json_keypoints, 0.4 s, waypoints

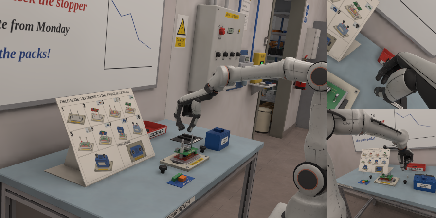R 627 -82 105, 4 0 -100, 100 0 4, 17, tips 21 47 177, 34 86 178, 9 86 178, -14 57 94, -30 56 85. Base. Camera -67 1358 513, 48 -85 -21, -85 -51 10
{"arm": {"points": [621.8, -82.4, 224.5, 608.1, -82.2, 103.8, 645.5, -82.1, 105.4], "thumb": [20.9, 47.4, 177.1], "index": [34.1, 85.9, 178.3], "middle": [9.1, 86.3, 178.2], "ring": [-13.7, 56.8, 93.9], "little": [-29.8, 55.7, 84.9]}, "base": [0.0, 0.0, 0.000]}

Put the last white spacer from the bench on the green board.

{"arm": {"points": [642.6, -125.3, 190.5, 629.2, -125.5, 69.7, 666.7, -125.4, 71.4], "thumb": [20.9, 47.2, 177.1], "index": [34.2, 86.2, 178.3], "middle": [9.1, 86.8, 178.2], "ring": [-13.8, 57.0, 93.3], "little": [-29.4, 55.8, 84.9]}, "base": [-0.3, -0.1, 0.000]}
